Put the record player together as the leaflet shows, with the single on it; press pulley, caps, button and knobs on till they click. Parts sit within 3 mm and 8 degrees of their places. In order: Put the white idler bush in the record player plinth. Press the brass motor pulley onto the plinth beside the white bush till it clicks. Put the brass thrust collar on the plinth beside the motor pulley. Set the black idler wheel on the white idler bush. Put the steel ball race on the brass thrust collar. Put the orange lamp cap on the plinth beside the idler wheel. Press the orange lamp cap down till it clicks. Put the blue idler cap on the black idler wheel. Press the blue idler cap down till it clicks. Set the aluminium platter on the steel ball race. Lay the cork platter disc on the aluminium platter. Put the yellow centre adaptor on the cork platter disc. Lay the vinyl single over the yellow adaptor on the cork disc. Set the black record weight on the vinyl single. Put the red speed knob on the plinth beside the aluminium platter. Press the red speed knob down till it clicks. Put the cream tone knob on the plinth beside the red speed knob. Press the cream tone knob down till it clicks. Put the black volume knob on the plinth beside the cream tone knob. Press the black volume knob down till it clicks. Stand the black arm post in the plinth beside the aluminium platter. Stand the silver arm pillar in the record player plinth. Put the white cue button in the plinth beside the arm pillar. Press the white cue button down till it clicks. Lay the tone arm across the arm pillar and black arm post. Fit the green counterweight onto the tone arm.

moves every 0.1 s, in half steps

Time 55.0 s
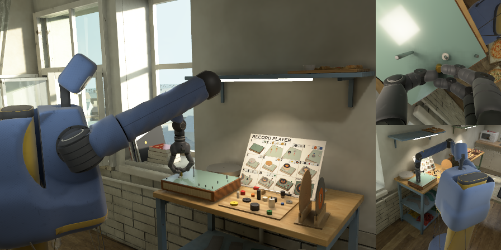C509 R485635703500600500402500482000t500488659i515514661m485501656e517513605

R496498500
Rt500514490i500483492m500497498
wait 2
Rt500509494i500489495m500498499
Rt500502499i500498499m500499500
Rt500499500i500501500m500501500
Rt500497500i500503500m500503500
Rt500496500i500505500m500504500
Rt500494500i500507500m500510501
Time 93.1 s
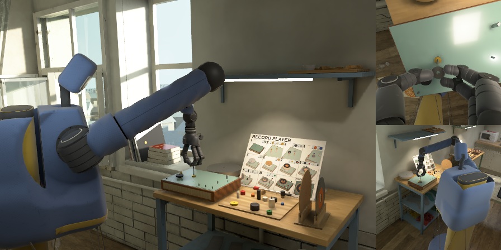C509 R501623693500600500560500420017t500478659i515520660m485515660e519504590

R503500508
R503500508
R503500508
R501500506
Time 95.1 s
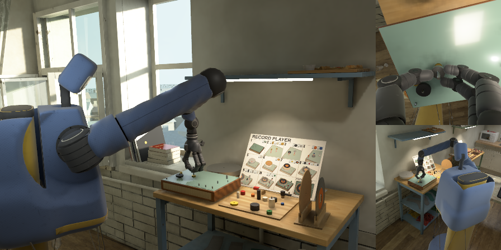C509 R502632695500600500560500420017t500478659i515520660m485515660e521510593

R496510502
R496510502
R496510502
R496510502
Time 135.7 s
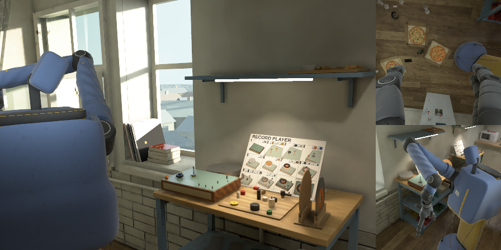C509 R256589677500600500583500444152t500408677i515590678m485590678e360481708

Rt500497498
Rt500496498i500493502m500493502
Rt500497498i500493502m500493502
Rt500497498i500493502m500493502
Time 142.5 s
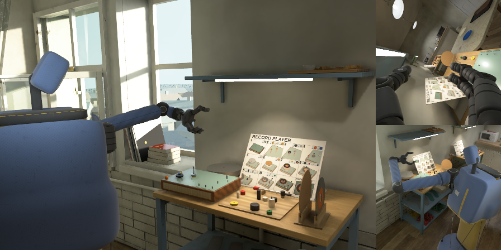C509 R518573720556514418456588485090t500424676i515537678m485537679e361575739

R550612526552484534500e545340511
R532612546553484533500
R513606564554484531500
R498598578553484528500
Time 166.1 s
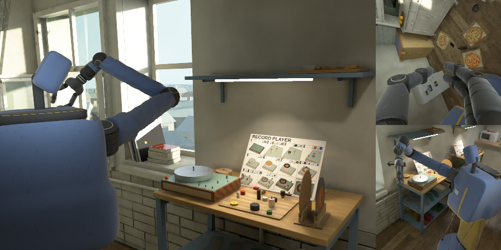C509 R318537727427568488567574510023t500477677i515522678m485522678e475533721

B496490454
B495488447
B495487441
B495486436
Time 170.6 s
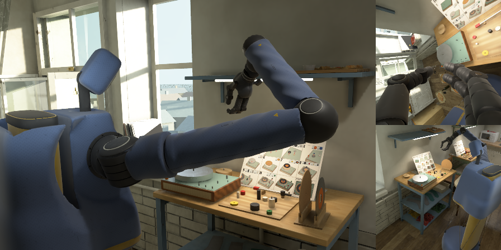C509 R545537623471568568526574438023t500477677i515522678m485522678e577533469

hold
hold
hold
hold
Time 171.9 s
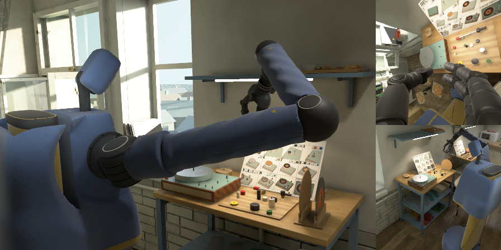C509 R564553611478578558551560438023t500477677i515522678m485522678e575530462

R573564454485484470500
R577566452485486470500
R577568449484486472500
R576566451483486473500e493494487
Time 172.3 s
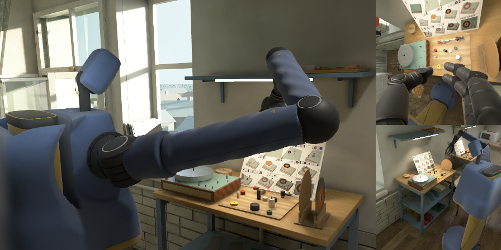C509 R579566602487586550566545440023t500477677i515522678m485522678e574531459

R575564452483488473500e482466481
R572562453482488475500e475446480
R570560451482490475500e473436486
R572562453480490476500e474434494
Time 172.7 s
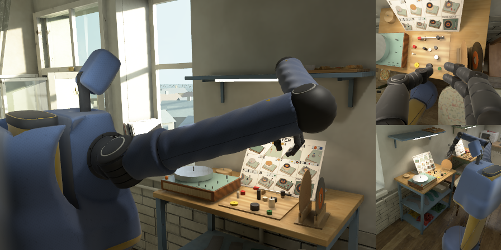C509 R598582591500593537579523443023t500477677i515522678m485522678e569521456

R572562453480490476500e478438505
R564556459481490479500e487458513
R548542469482492481500
R529524483487496487500
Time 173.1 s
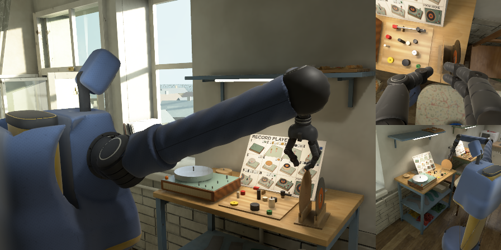C509 R611593582509596526585506447023t500477677i515522678m485522678e566512457

R509508495
R497498500498500496500
hold
R496496502
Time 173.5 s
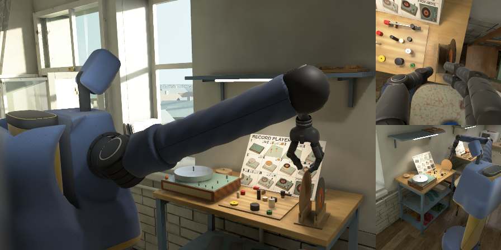C509 R614596580513597522586500448023t500477677i515522678m485522678e566511458

R499510504
R501530508
R501542511499502502500
R501542511
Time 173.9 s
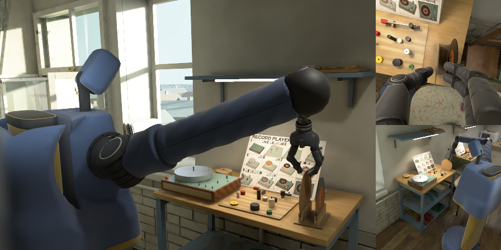C509 R614600582513597522586500448023t500477677i515522678m485522678e568514460

R501528508
R497512503
hold
hold
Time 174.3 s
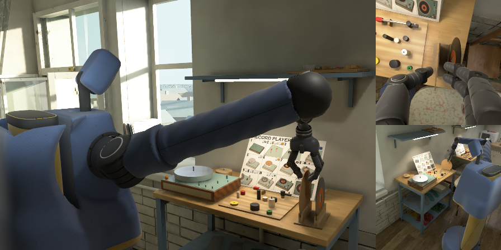C509 R615606583513597522585500448023t500477677i515522678m485522678e569515461

hold
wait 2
R499496502
hold
hold
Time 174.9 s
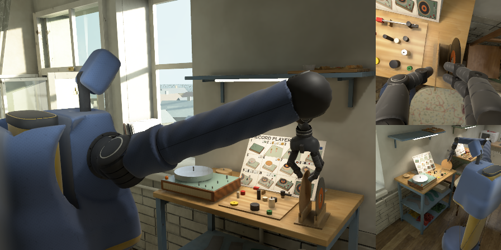C509 R615606583513597522585500448023t500477677i515522678m485522678e569515461

hold
Rt500505500i500495500m500496500
hold
Rt500506500i500495500m500496500
Rt500505500i500494500m500496500
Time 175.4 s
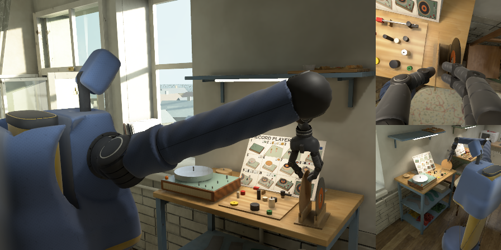C509 R615606583513597522585500448014t500482677i515518678m485518678e569515461

Rt500505500i500495500m500496500
Rt500505500i500494500m500496500
Rt500505500i500494500m500496500
Rt500505500i500494500m500496500
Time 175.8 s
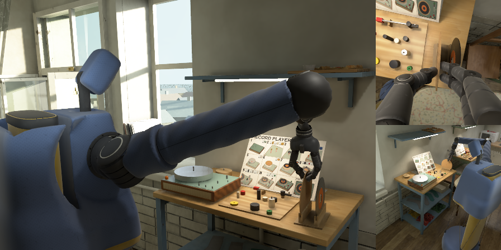C509 R615606583513597522585500448003t500487677i515511679m485514678e569515461

Rt500501499i500499499m500496500
Rt500500499m500495500
Rm500495500
Rt500504499i500497499m500500499
Rt500508497i500494498m500498498
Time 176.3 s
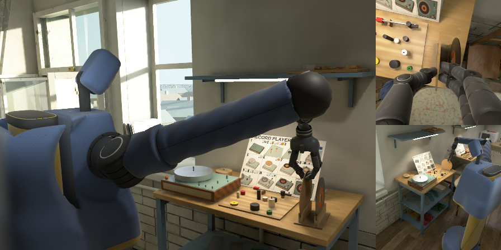C509 R615606583513597522585500448000t500488677i515511678m485510678e569515461

Rt500512495i500491497m500495497
R497482500t500511495i500490497m500493497
R497456500
R494436501503502503500e490478497
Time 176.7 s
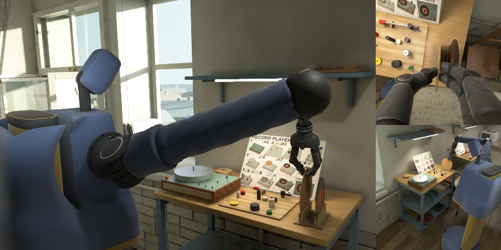C509 R615600583513597522585501447000t500489676i515510678m485510677e569514461

R493430502502506507500i500491496
R484442507503514518500
R468468520505526532500
R451488532504536539500e511506527
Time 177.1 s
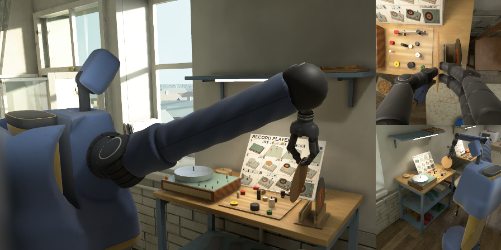C509 R610591586500597524575516436000t500489676i515509678m485510677e568510463

R439494541502540542500e506490533
R432492546500542541500e506490533
R429492546496542540500e512504533
R428496547494542539500e519520534
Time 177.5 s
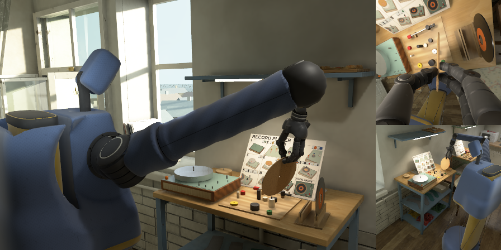C509 R596590595480594526545532417000t500489676i515509678m485510677e569509470

R430498551493542541500e520528532
R429500553491542539500e520530532
R429500553489542540500
R429498556487544538500
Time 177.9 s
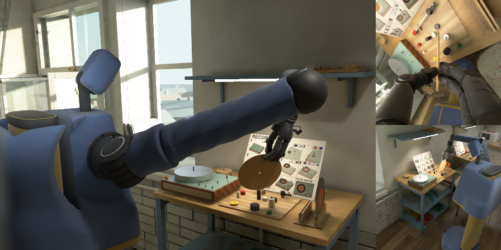C509 R581590606462588528508533406000t500489676i515509678m485510677e573514477

R430500554485544537500
R430502554485542537500
R433502554485542537500
R435502555483542537500
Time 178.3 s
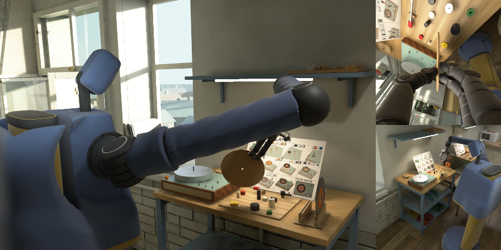C509 R569591616451581530475521405000t500489676i515509678m485510677e577523482

R436504557481542536500e520556516
R435506558481542536500e520560514
R436504557483542537500e518566509
R438506555483542537500
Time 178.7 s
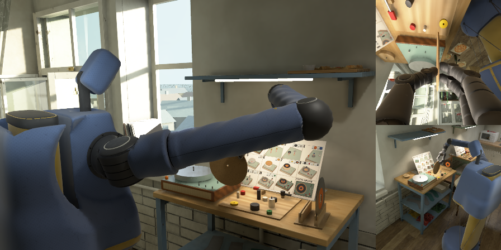C509 R556592628441572535446496416000t500489676i515509678m485510677e581534486

R439508556481542536500
R441508557480542538500
R441510557481542539500
R443512557481542539500
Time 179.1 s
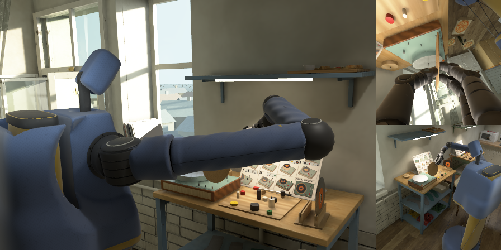C509 R544594640435562544428468438000t500489676i515509678m485510677e584549489

R445512556481540539500
R446512557483540540500e506580505
R448516555484538541500
R449518554486538543500
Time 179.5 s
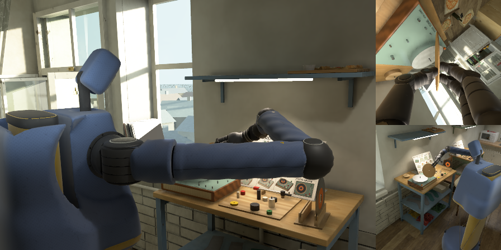C509 R532597653432548555429437469000t500489676i515509678m485510678e586565492

R450522555485538544500
R453524555485538544500
R453526555486536546500
R457530553491536546500e487598503
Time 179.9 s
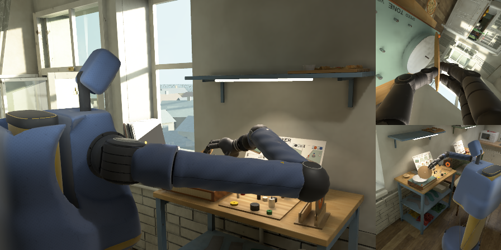C509 R522602665435535568449414494000t500489676i515509678m485510678e585583496

R460536550492534548500e483602499
R465544544494534549500e477608497
R469552539495532547500
R477556528497526542500e466616488
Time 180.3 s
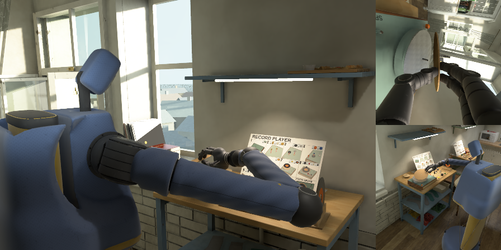C509 R516612674442518580480402508000t500489676i515509678m485510678e581603497

R486552517501520534500e464604484
R492536507502514523500e473572483
Rt500509497i500491496e486534489
R496502502500502503500
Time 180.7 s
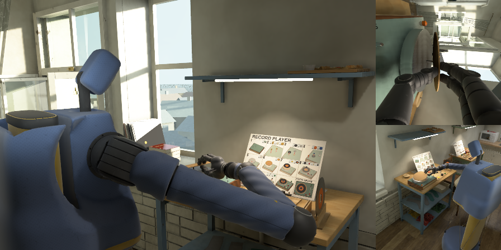C509 R515618676447510584494401509000t500489676i515509678m485510678e576618494

hold
hold
R498496499
hold
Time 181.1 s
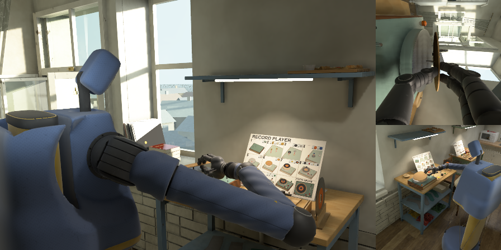C509 R515618676447510584495401509000t500489677i515509678m485511678e576618495

hold
R496500502
R496502502
R497506500
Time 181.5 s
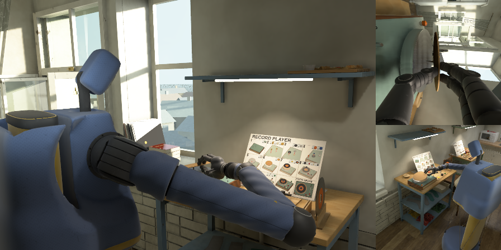C509 R515619676447510584495401509000t500489677i515509678m485511678e576619495

R497508500
R497512500
R497514500495500496500
R498514499492500494500
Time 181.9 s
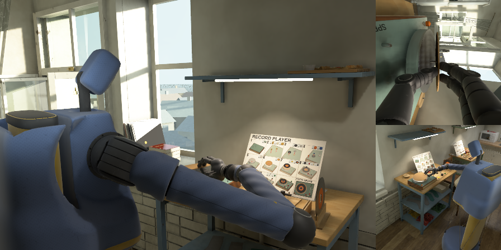C509 R515622676447513584493401511000t500489677i515509678m485510678e575619495

R497506500494500495500
R497502500
R497498500498500499500
hold
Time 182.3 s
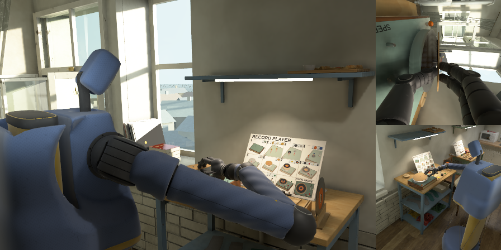C509 R515623676447515584492401513000t500489677i515509678m485510678e576618495

R497498500497500497500t500507497i500493497m500494498
R499496502485500490500t500502499i500498499m500498499
R499494504471500482500t500499500i500501500m500501500
R498494506469500480500t500498500i500502500m500502500
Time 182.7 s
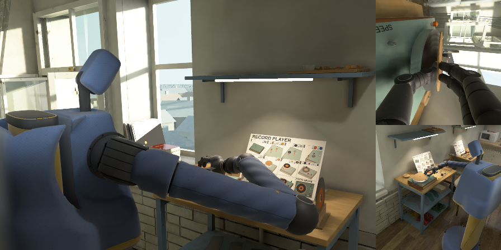C509 R515623676448527581486404522000t500488677i515510678m485511678e579611499

R496498505471500482500t500497500i500503500m500504500
R495496503471500482500t500496500i500504500m500505500e521426548
R495494503471500482500t500494499i500506500m500505500
R497496503471500482500t500496499
